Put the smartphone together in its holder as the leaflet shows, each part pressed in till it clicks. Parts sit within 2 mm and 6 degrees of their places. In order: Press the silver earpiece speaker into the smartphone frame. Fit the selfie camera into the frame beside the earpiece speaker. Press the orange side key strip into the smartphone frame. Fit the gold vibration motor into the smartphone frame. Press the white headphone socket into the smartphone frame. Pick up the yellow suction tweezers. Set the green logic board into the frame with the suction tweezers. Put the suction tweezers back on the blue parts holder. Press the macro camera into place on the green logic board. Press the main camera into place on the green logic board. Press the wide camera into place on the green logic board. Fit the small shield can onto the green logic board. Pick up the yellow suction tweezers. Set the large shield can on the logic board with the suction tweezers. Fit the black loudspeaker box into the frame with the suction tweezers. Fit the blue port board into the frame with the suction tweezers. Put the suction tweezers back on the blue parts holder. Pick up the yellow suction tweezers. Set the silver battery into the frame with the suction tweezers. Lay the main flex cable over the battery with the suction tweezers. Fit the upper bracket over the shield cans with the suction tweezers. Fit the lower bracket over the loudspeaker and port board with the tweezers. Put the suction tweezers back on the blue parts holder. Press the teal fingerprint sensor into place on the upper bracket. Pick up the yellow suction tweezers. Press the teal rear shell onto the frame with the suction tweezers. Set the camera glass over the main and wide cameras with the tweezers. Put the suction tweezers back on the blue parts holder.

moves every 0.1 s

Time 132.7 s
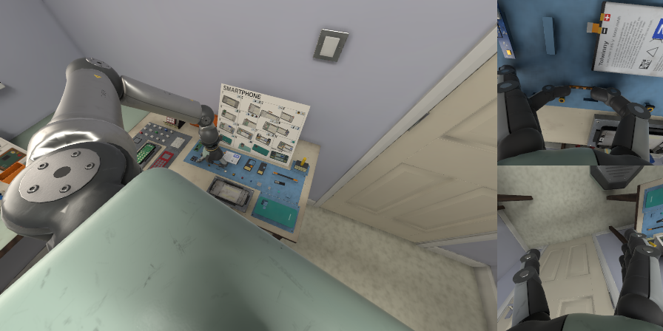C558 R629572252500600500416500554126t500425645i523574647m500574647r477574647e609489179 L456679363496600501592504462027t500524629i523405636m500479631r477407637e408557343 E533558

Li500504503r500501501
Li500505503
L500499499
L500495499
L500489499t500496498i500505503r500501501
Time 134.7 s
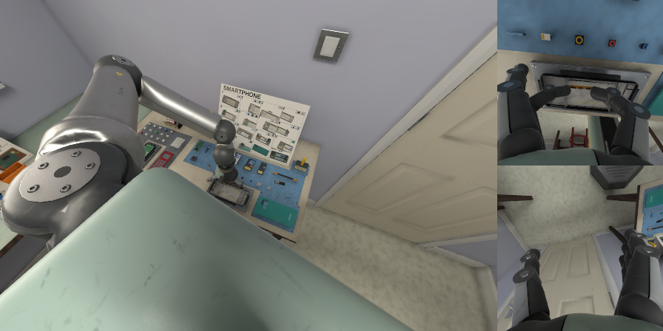C558 R629572252500600500416500554126t500425645i523574647m500574647r477574647e609489179 L475670332496600500592504462027t500524629i523418643m500479631r477409639e419558349 E533558

L499510500
L499510499
L499507499501500500500
L499504499
L499503499
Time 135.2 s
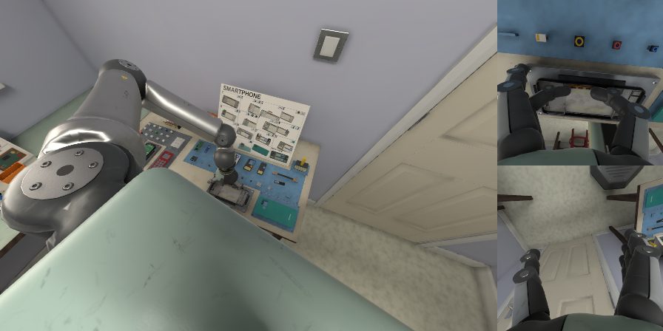C558 R629572252500600500416500554126t500425645i523574647m500574647r477574647e609489179 L475675332496600501592504462027t500524629i523418643m500479631r477409639e420561349 E533558

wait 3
Lt500498499m500503499
Lt500501500m500501500
Lm500499500
hold
Lt500502500m500498500
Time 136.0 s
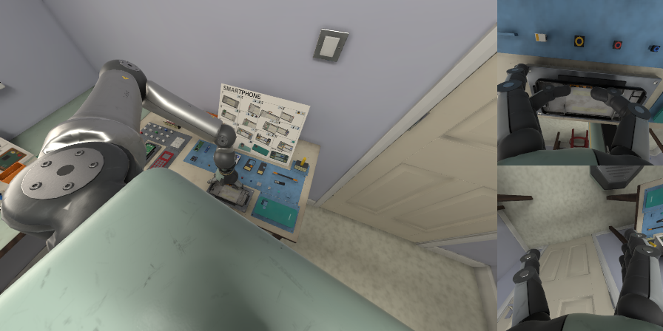C558 R629572252500600500416500554126t500425645i523574647m500574647r477574647e609489179 L475675332496600501592504462028t500525629i523418643m500479631r477409639e420561349 E533558

Lm500498500
hold
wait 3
L500495499
L499490500t500497500i500480486m500502499r500488490
L493485506500496500500t500494500m500506499
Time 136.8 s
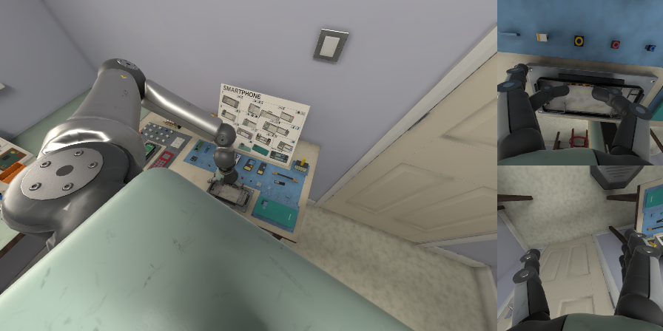C558 R629572252500600500416500554126t500425645i523574647m500574647r477574647e609489179 L475673332496600501592504462031t500526629i523415642m500477631r477407638e420560349 E533558

L488483512500491500500t500494500
L485487515500482499500m500505500
L484493516501474498500t500497500m500505500
L483497516501468498500t500498500e480496489
L483499516501466499500t500497500e484496491
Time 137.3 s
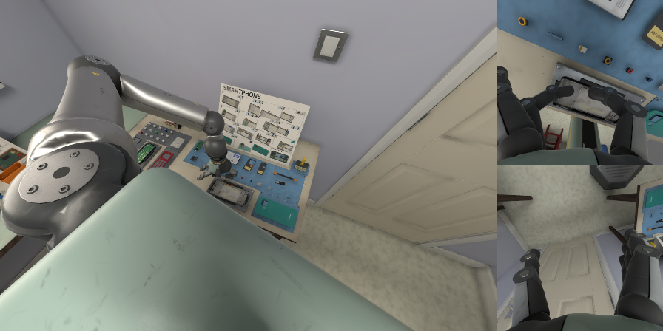C558 R629572252500600500416500554126t500425645i523574647m500574647r477574647e609489179 L469668339498600501600503493019t500520629i523398629m500484630r477397629e408556344 E533558

L484499516501465499500t500496500e485497491
L485499515500465499500t500499499i500501501m500503499r500501501
L484499516500465498500t500499500i500499500m500500501
L483500516500466498500t500500499m500501500
L483500516500466499500t500498500m500499501
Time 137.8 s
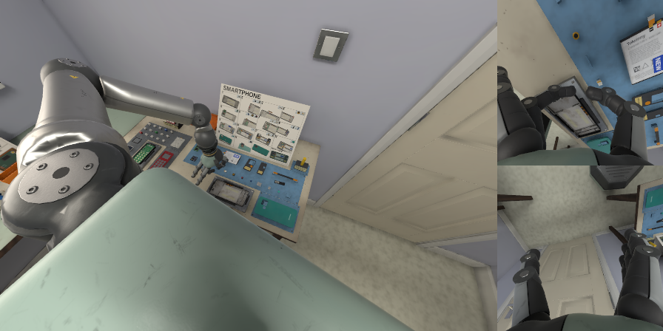C558 R629572252500600500416500554126t500425645i523574647m500574647r477574647e609489179 L460667348500600500583500556013t500518629i523398629m500487630r477398629e399555338 E533558

L483501517500466499500m500499500
L482503518500469499500t500499500r500499499
L481506519500474500500
L483509516500484500500
L488509511500494500500
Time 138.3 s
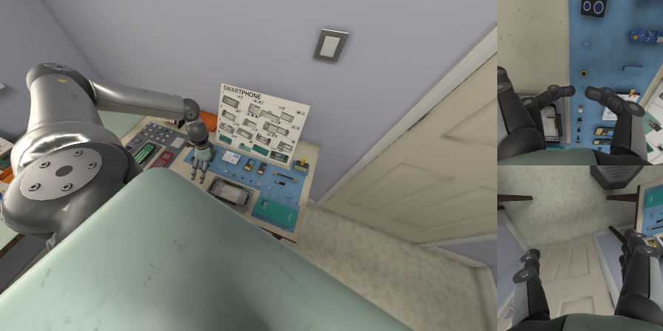C558 R629572252500600500416500554126t500425645i523574647m500574647r477574647e609489179 L450670359501600499539500592013t500516629i523397629m500486631r477397629e395556334 E533558

L493505506
L498501502501500500500
L500499499
hold
hold
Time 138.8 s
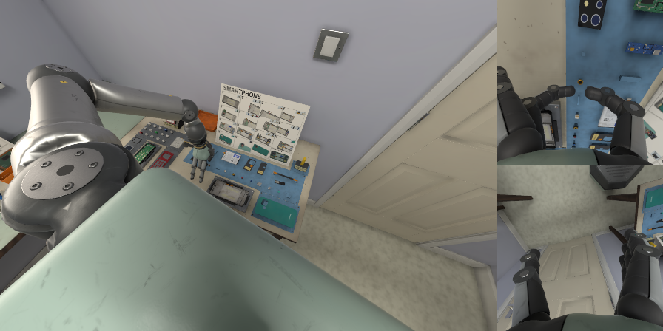C558 R629572252500600500416500554126t500425645i523574647m500574647r477574647e609489179 L448672361501600500538500592013t500516629i523397629m500486631r477397629e395556334 E533558

hold
L500505499
L500510499
L500510499
L500506499
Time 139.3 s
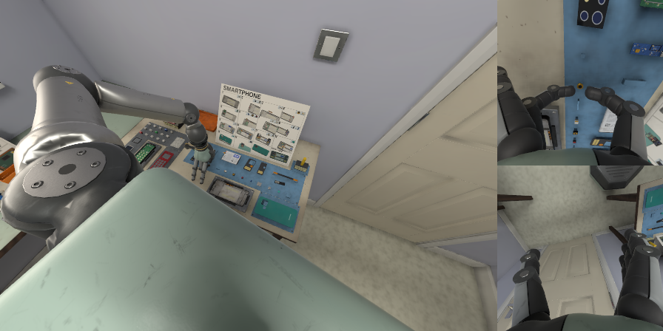C558 R629572252500600500416500554126t500425645i523574647m500574647r477574647e609489179 L448676361501600500538500592013t500516629i523397629m500486631r477397629e396557335 E533558

L499504498
L499503499
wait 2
Lt500498500m500502500
Lt500495500m500505500
hold
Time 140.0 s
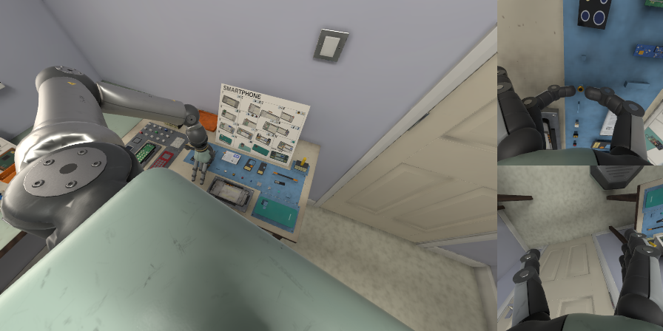C558 R629572252500600500416500554126t500425645i523574647m500574647r477574647e609489179 L448677361501600500538500592010t500515629i523397629m500487631r477397629e397558335 E533558

L500499499t500496500m500505500
Lt500496500m500505500
Lm500505500
Lt500500499i500501501m500503498r500501501
Lt500498498i500505504m500505496r500506505
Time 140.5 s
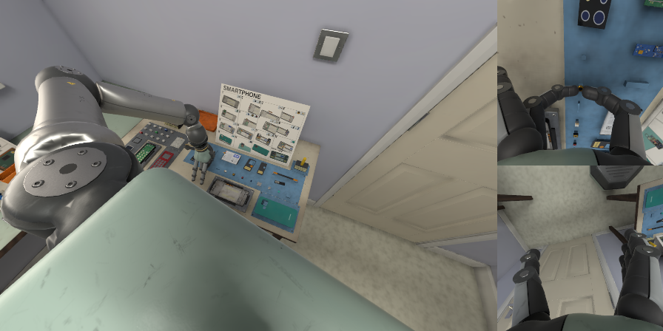C558 R629572252500600500416500554126t500425645i523574647m500574647r477574647e609489180 L448677361501600500538500592004t500512630i523397629m500490632r477397629e396558335 E533558

Lt500498497i500506505m500505496
Lt500496498i500506505m500506497r500506505
Li500506505r500506505
Li500506505r500506505
Li500507505r500507505
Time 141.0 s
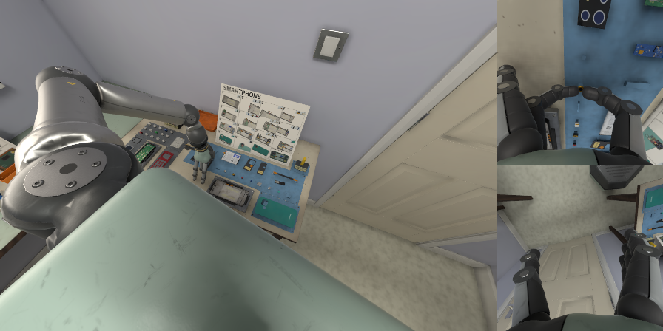C558 R629572252500600500416500554126t500425645i523574647m500574647r477574647e609489179 L448677361501600500538500592004t500512629i523405636m500491631r477405636e396558335 E533558

hold
Li500502501r500503502
Li500503501r500503502
L500500498i500503502r500504502
Li500505503r500503502
Li500505503r500502501
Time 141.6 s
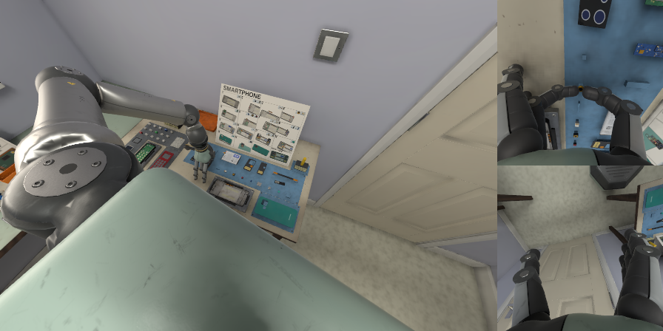C558 R629572252500600500416500554126t500425645i523574647m500574647r477574647e609489179 L448677360501600500538500592004t500512629i523413641m500491631r477413641e396558335 E533558

Li500503502r500502501
hold
L500497499
L500492499r500502501e499495500
L502485497e498493499
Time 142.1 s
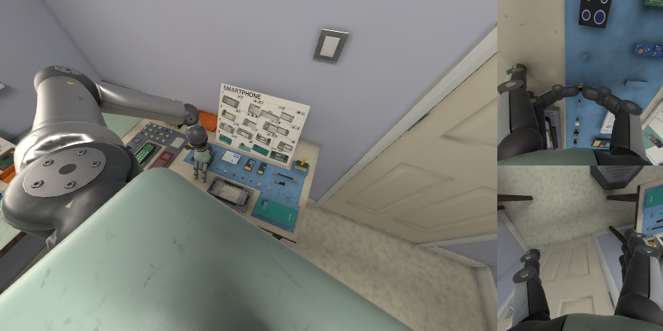C558 R629572252500600500416500554126t500425645i523574647m500574647r477574647e609489179 L448676360501600500538500592004t500512629i523415642m500491631r477416642e396557335 E533558

L506478492
L512478483i500499499r500502501
L521482472
L529488464
L533495459i500501500
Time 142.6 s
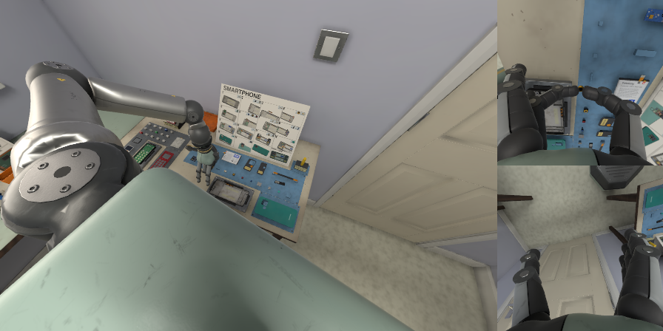C558 R629572252500600500416500554126t500425645i523574647m500574647r477574647e609489180 L457666349501600500538500592004t500512629i523415642m500491631r477418643e396555335 E533558

L535499456
L534500455i500503501e531505522
L534500455
L534499457500500499500
L532501457
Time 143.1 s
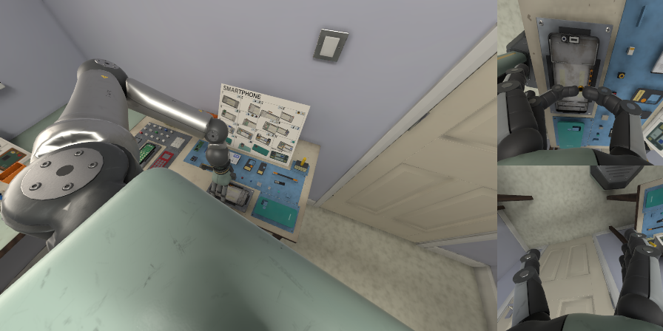C558 R629572252501600500416500554126t500425645i523574647m500574647r477574647e609489179 L474666328501600500538500592004t500512629i523418643m500491631r477418643e414560346 E533558

L530504459
L525507468e547514513
L518508477e536511508
L509506486e520507504
hold
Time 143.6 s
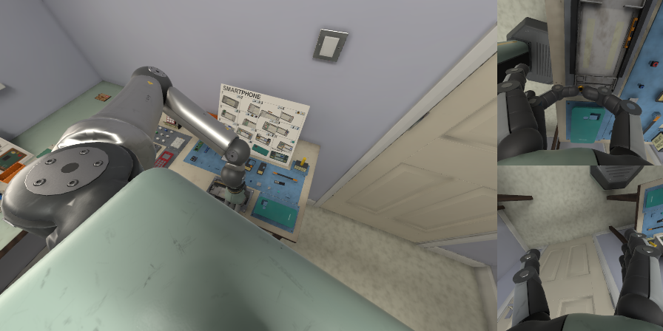C558 R629572252500600500416500554126t500425645i523574647m500574647r477574647e609489179 L487669311501600500538500592004t500512629i523418643m500491631r477418643e434567352 E533558

hold
hold
L500500500
hold
hold
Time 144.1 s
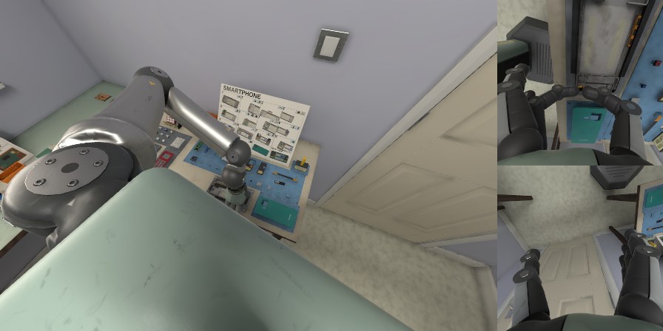C558 R629572252500600500416500554126t500425645i523574647m500574647r477574647e609489179 L488670311501600500538500592004t500512629i523418643m500491631r477418643e435567353 E533558

L499505500
L498511501
L498510500
L499507500
L500505499
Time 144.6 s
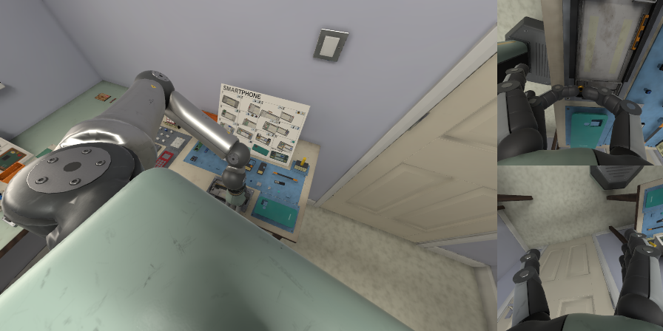C558 R629572252500600500416500554126t500425645i523574647m500574647r477574647e609489179 L487674312501600500538500592004t500512629i523418643m500491631r477418643e435569352 E533558

L500503499
hold
hold
L498500500
hold
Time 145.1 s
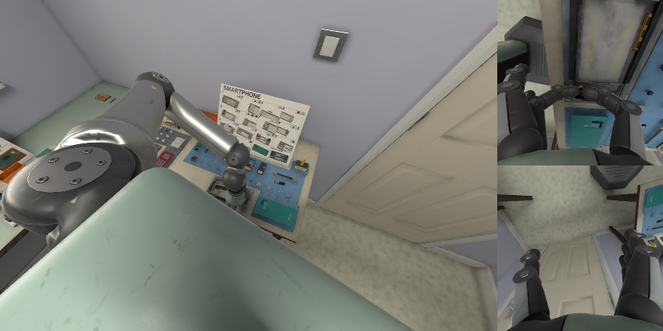C558 R629572252500600500416500554126t500425645i523574647m500574647r477574647e609489179 L487674312501600500538500592004t500512629i523418643m500491631r477418643e434569352 E533558

hold
L499500500
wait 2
Lt500498499m500503499
Lt500501500m500501500
Lm500499500
hold
Lt500502500m500498500
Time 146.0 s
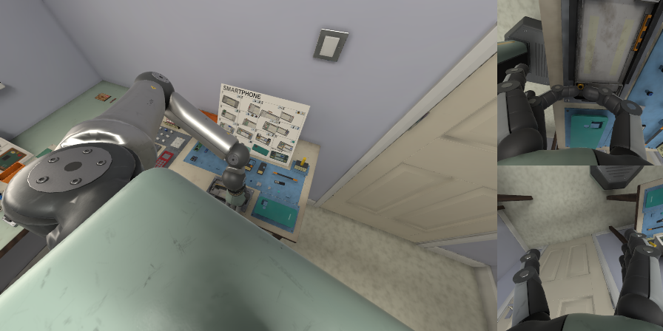C558 R629572252500600500416500554126t500425645i523574647m500574647r477574647e609489179 L487675312501600500538500592005t500513629i523418643m500491631r477418643e434569352 E533558

Lm500497500
Lt500503500m500495500
Lm500495501
Lm500495501
Li500496498m500498500r500496498
hold
